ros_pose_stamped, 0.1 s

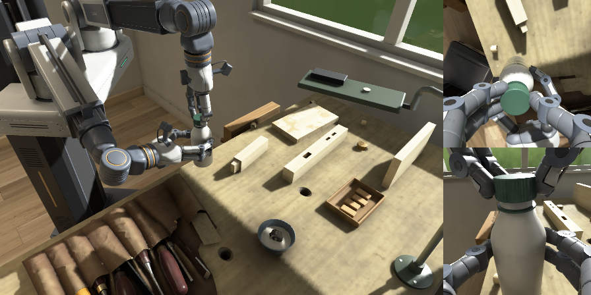R 496 -324 146, 69 70 -19, 71 -70 1, 46, tips 0 -30 145, 12 33 146, -12 33 146. L 500 -325 219, 0 0 -100, 44 -90 0, 22, tips 0 20 145, 12 -18 146, -12 -21 146. Camera 599 -995 680, -5 77 -64, 100 7 0
right_pose: {position: {x: 0.4963, y: -0.3239, z: 0.1460}, orientation: {x: -0.710, y: -0.301, z: -0.588, w: 0.243}}
right_gripper: {position: 0.0460}
right_thumb: {thumb_x: 0.0000, thumb_y: -0.0302, thumb_z: 0.1447}
right_index: {index_x: 0.0115, index_y: 0.0327, index_z: 0.1464}
right_middle: {middle_x: -0.0115, middle_y: 0.0331, middle_z: 0.1462}
left_pose: {position: {x: 0.5002, y: -0.3254, z: 0.2190}, orientation: {x: -0.974, y: -0.225, z: -0.001, w: 0.001}}
left_gripper: {position: 0.0221}
left_thumb: {thumb_x: 0.0000, thumb_y: 0.0201, thumb_z: 0.1445}
left_index: {index_x: 0.0115, index_y: -0.0176, index_z: 0.1460}
left_middle: {middle_x: -0.0115, middle_y: -0.0208, middle_z: 0.1461}

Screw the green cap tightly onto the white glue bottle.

right_pose: {position: {x: 0.4957, y: -0.3231, z: 0.1468}, orientation: {x: -0.710, y: -0.301, z: -0.588, w: 0.244}}
right_gripper: {position: 0.0316}
right_thumb: {thumb_x: 0.0000, thumb_y: 0.0021, thumb_z: 0.1311}
right_index: {index_x: 0.0115, index_y: 0.0039, index_z: 0.1376}
right_middle: {middle_x: -0.0115, middle_y: 0.0042, middle_z: 0.1373}
left_pose: {position: {x: 0.4985, y: -0.3260, z: 0.2189}, orientation: {x: -0.974, y: -0.224, z: -0.002, w: -0.003}}
left_gripper: {position: 0.0074}
left_thumb: {thumb_x: 0.0000, thumb_y: -0.0109, thumb_z: 0.1285}
left_index: {index_x: 0.0115, index_y: 0.0059, index_z: 0.1357}
left_middle: {middle_x: -0.0115, middle_y: 0.0083, middle_z: 0.1327}
